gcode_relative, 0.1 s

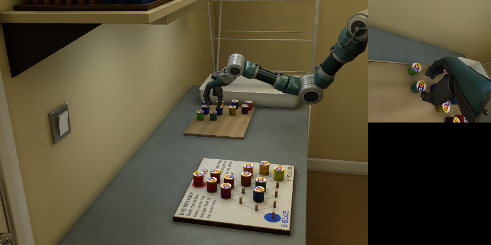R 265 -707 82, -1 -5 -100, -4 -100 5, 39, tips 15 20 124, 24 73 125, 6 74 125, -10 41 66, -21 39 59. Base. Camera 1589 511 708, -64 -68 -37, -72 69 -4

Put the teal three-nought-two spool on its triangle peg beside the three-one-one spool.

G91 G1 X1.2 Y-0.1 Z-8.1 A0.0 B0.0 C0.0 S38.4
